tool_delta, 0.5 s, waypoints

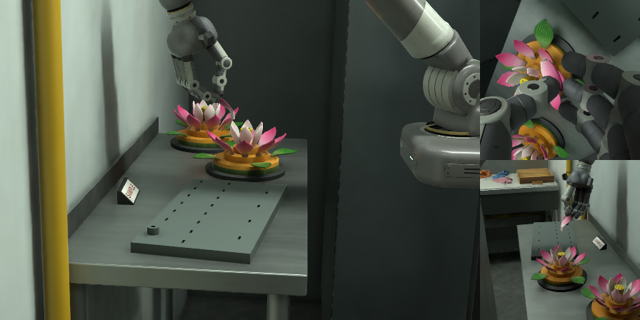R -56 299 1804, 36 91 19, -82 41 -41, 1, tips 0 -12 176, 30 10 177, 0 12 179, -30 10 178. Base. Camera 527, 1 25 97, 100 -2 0

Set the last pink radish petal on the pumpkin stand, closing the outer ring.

R387451519499537585499t500503499i500500500m500497499r500500500 B500500500
